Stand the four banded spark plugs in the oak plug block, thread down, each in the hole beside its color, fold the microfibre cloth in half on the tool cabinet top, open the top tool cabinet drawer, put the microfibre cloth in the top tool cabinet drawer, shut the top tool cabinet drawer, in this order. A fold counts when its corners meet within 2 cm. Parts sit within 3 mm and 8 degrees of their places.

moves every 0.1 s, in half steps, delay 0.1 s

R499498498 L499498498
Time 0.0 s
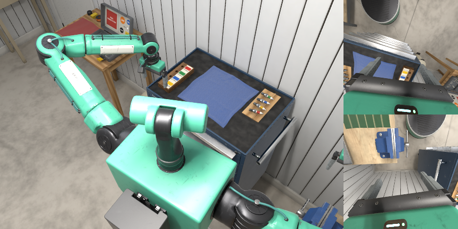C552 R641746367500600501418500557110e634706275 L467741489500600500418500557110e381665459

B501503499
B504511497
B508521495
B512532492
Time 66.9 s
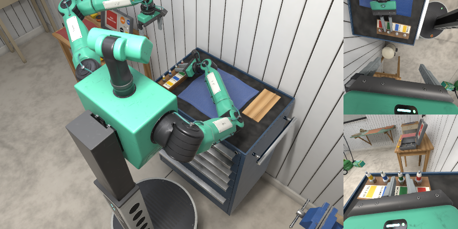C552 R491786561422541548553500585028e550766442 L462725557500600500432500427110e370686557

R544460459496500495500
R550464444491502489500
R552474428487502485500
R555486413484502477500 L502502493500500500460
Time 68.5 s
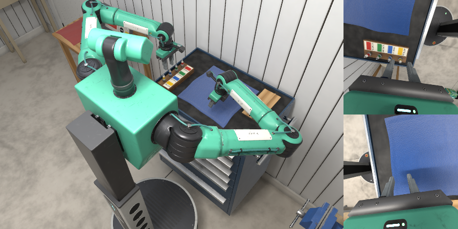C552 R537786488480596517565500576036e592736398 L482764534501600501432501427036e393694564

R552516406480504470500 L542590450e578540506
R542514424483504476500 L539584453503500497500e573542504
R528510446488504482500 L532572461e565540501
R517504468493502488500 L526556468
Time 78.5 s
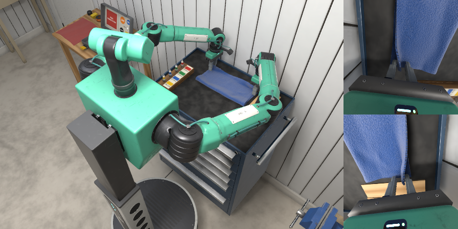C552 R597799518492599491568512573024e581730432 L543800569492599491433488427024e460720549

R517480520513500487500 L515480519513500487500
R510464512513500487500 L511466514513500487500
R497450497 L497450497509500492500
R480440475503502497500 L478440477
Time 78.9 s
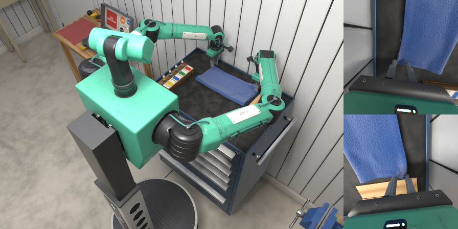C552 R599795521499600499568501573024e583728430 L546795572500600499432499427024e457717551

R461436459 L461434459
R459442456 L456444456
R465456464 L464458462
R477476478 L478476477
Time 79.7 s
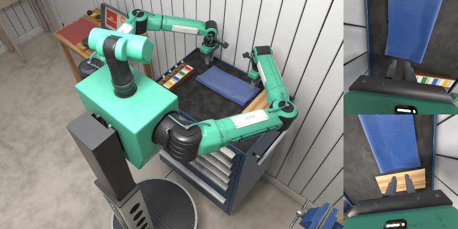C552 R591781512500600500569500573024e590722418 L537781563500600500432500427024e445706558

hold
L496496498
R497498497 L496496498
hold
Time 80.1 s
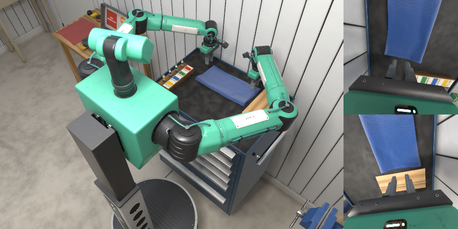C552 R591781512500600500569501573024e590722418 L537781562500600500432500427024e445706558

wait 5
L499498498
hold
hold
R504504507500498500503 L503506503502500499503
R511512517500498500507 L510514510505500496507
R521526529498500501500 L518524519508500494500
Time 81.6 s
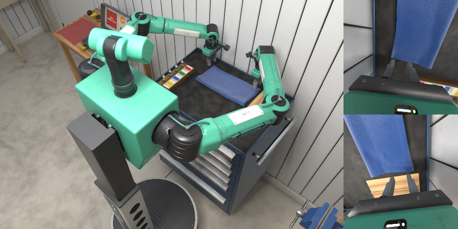C552 R597788520498600497568503573034e584725429 L542788568506600506432509427034e448710556

R517542524500500500500 L514544514508498494500
R509542511 L507540505505500496500
R501536502 L503536500
R499530496 L499530498
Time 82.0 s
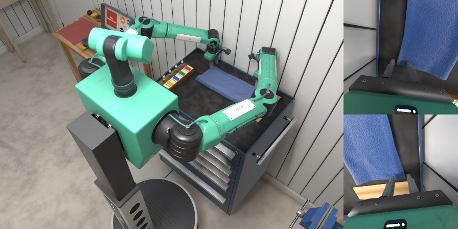C552 R601797526496600496568505573034e577728439 L546797572510599511433515427034e451715555

R497522497 L497522497
R499516498 L497516497
R499514498 L499518498
L499518498
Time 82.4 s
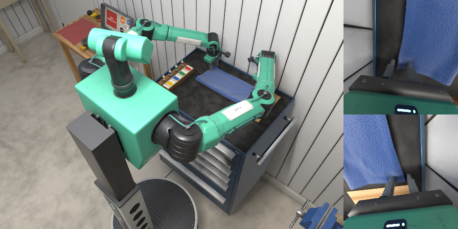C552 R602802526497600497568505573034e575730440 L546801572511599512433516427033e452718554

hold
hold
R499510498 L499512498
R497506497500500500493 L497508497500500500494
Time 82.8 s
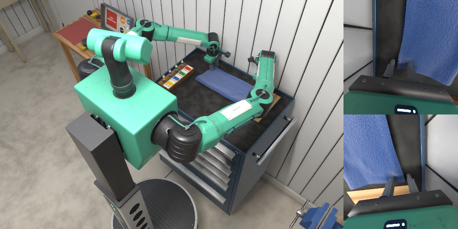C552 R602802526497600496568505574034e575730441 L546801572510599511433515427033e452718553

R496506495 L496508495
R495506494502500499490 L493508495502500499488
R494506492502500499490 L492506494
R492506491502500499493 L492506494500500500490
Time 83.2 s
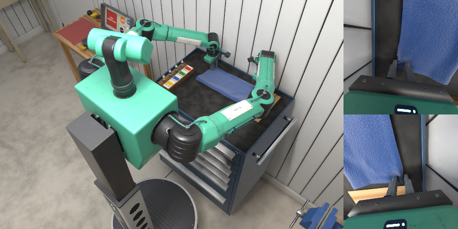C552 R601802526496600496567505574018e576730440 L545801571510599511433515427020e451718554

R491506489500500500500 L491506492500500500490
R491508489500500500494 L491504492500500500495
R492506491500500500494 L492504491500500500495
hold
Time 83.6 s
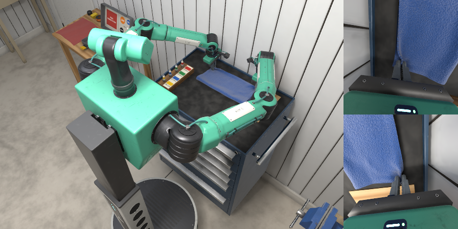C552 R600801525497600497567505574006e577730437 L544801570511599512433516427003e450717555

R498504494 L496500495
R498500494 L497498497
R496498495 L497496497500500500490
R496496495500500500490 L497492497
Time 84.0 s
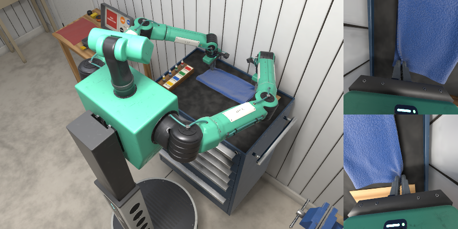C552 R600801525497600497567504574006e578730436 L544801570511599512433516427003e449717555

R495490494 L496486495
R494482492 L495480494
R491468489 L491466492e495478504
R490458488 L490458490
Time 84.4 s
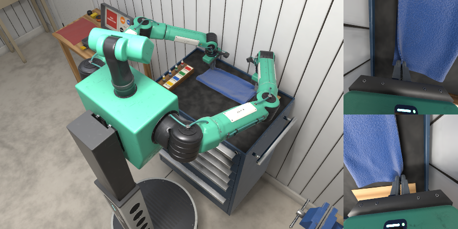C552 R599799524497600497567504574004e579729435 L544799569511599512433516427003e448716556

R491460489 L490460490
R492472491 L492474491
R495486497 L496486495
R499494498
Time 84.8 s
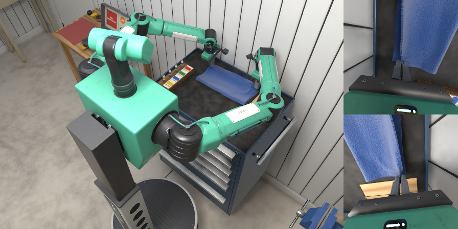C552 R598792522497600497567504574004e582726432 L542792568511599512433516427003e446711557

hold
hold
hold
R494490492 L496492495497500503500
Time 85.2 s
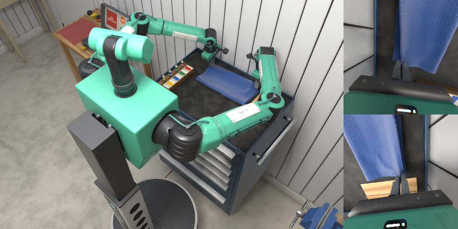C552 R598792522497600497567505574004e582726432 L542791568511599512433516427003e446710557

R489482486502500499500 L494484492494500505500
R480468475503500497500 L488470489489500509500
R472456466505500496500 L482458481487500513500
R464442457505500496500 L472446472489500512500
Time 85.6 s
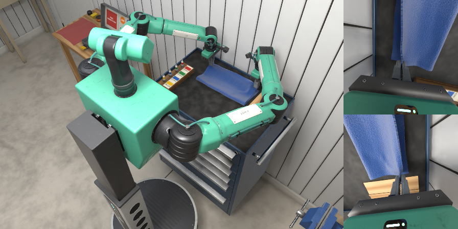C552 R596789520498600498567503574004e585725427 L541789567507599507433510427003e446709557

R457436450 L464438462490500510500
R450434445 L453436453
R445438442500500500500 L447438445497500503500
R441450437 L439450439497500503500
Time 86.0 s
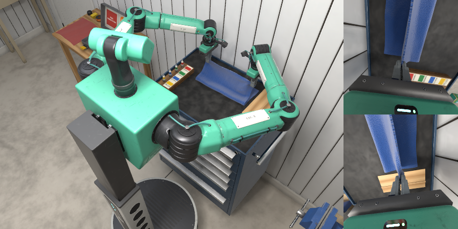C552 R588776510500600501567499574004e591720416 L534777559501600501432501426003e441703559

R440466436498500501500 L440466436
R446490441495500504500 L447492442495500504500e472490507
R458514455494500505500 L459516456494500505500
R483536483492500506500 L483536483492500506500
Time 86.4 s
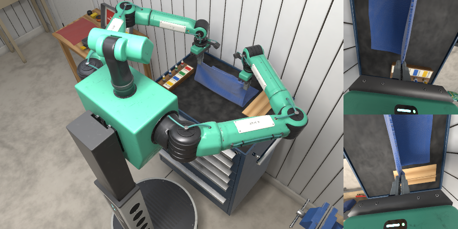C552 R576769498500600500567500574004e595718406 L523769547500600500432499426003e432698562

R510546512491500508500 L509546511492500506500
R533548537492500509500 L533548537492500506500
R549542553495500507500 L549544553494500508500
R552536553495500504500 L550536555495500507500
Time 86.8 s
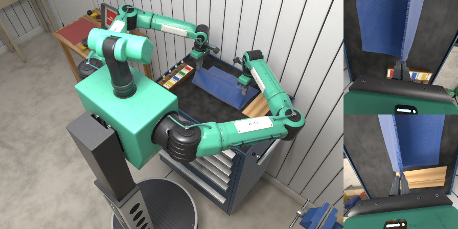C552 R577778499494600494567508573004e593722409 L523778548495600494432492427003e435703561

R545530548495500504500 L545528548495500504500
R532520536497500503500 L532518536
R521510522 L521510522498500501500
R509502508 L508502509
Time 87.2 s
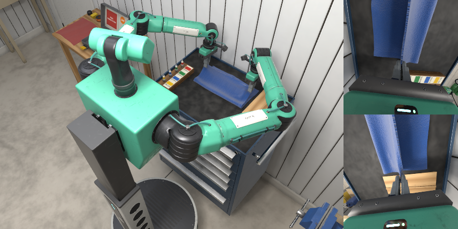C552 R586784509490599491567513573004e589724420 L533785558491599490433487427003e446709557

hold
hold
hold
hold
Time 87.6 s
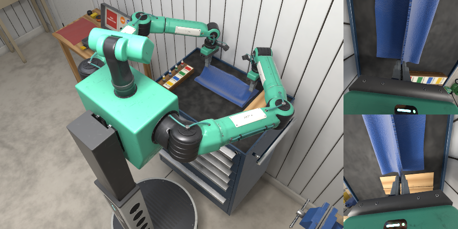C552 R588785511491599491567513573004e588724422 L535786560491599490433486427003e448710556

hold
hold
R504502505 L504502505
R510506512 L510508512
R521514522 L521514522
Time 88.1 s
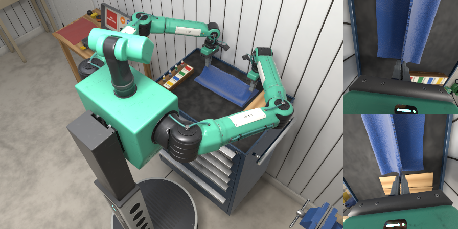C552 R589786512491599491567513573004e588725422 L535786561491599490433486427003e449710556

R524516527 L526516528
R522514523 L523514525
R516508516 L516508516
R508502506 L505502506
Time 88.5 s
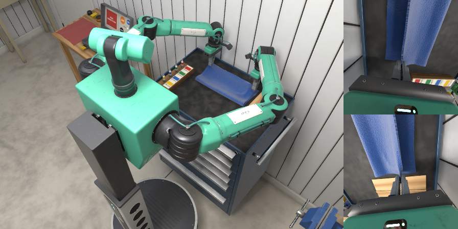C552 R594789517490599490567514573004e584725429 L540790566491599489433486427003e455713552

hold
hold
hold
hold
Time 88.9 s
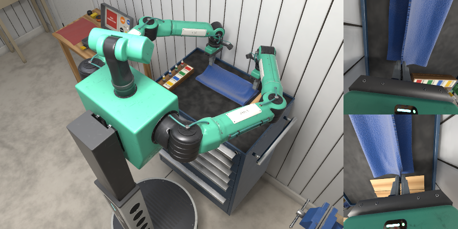C552 R594789518491599491567513573004e584725430 L541790567491599490433486427003e457714552

hold
R499508498 L500508500
R500518500 L501518502
R503532503 L503532503
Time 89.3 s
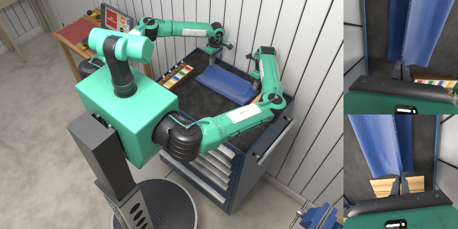C552 R594791518491599491567513573004e583726430 L541791567491599490433486427003e457714551

R504538505 L504540505
R503536503 L504536505
R501526502500500500510 L503524503502500499510
R503512503500500500509 L503510503
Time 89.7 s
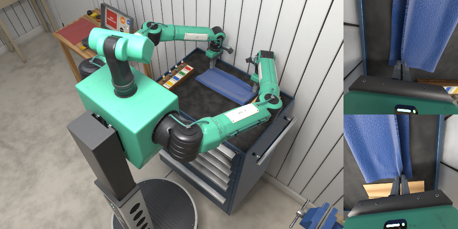C552 R595798519491599491567513573006e581729433 L543799569491599489433486427003e460719549

R504502505500500500512 L503502503500500500521
R504496505 L505498506
R504496505 L505498506
R503498503
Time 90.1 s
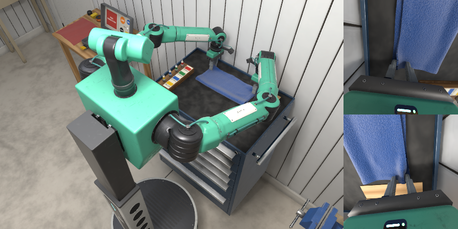C552 R597799520490599490567514573026e579730435 L544800570491599489433486427026e462720547

R500498500
hold
hold
hold
R500496500502500499508 L503494503508500494500
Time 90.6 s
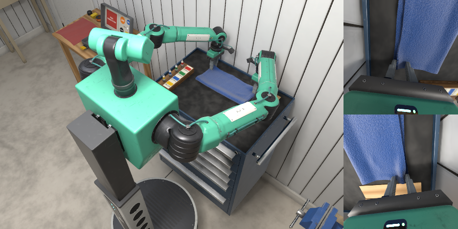C552 R597799521490599490567514573026e579729436 L544800570491599489433486427026e463720546

R501496502505500496516 L506490508515500487500
R503494503505500493500 L509496511520500481500
R503492503506500492500 L510504512520500481500
R501488504509500492500 L508510509514500486500
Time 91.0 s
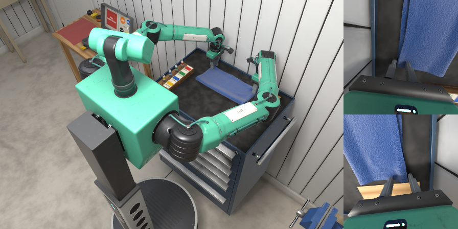C552 R598799522493600493567510573042e579729435 L546800572501600501432501426026e459718550

R503482500509500492500 L505512506508500491500
R502472499508500494500 L501506502
R500466500506500495500 L499494498
R497474500505500496500 L496476498500500503500
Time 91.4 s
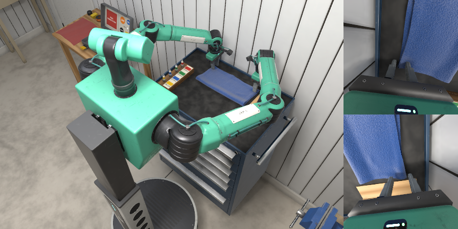C552 R598795522499600499568502574042e582727431 L547801574506600506432508427026e456718551

R499486498 L493458495497500505500
L487442485494500505500
L477436475494500505500
L473438473494500505500e483464511
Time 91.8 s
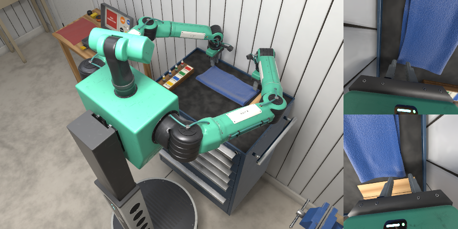C552 R599793522500600500568500574042e584726430 L546792572503600503432504426026e455714552

L475450476494500505500
L486472483
hold
hold
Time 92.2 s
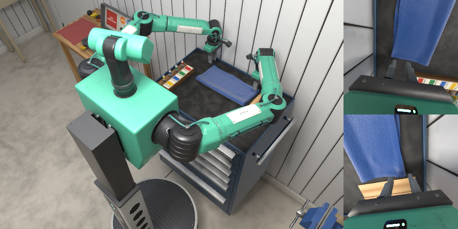C552 R599792522500600500568500574042e584726430 L542784568500600500432500427026e451708555

hold
hold
hold
R494488492500500500491
R486476486500500500488 L497498500
